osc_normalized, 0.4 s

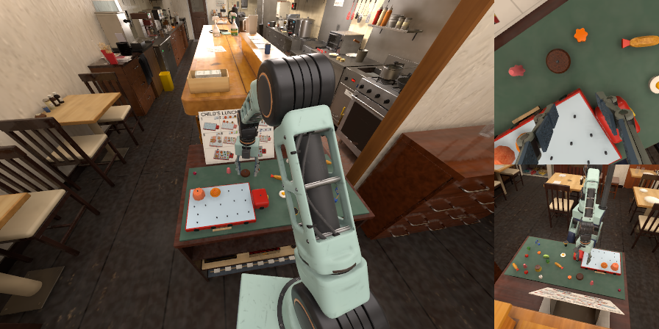R 529 186 122, 0 0 -100, -5 -100 0, 66. Base. Camera 1 142 707, 70 6 -71, 8 -100 0

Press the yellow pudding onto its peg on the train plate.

[0.269, -0.514, 0.000, -0.006, 0.004, 0.124, 0.05, 0.000, 0.000, 0.000]
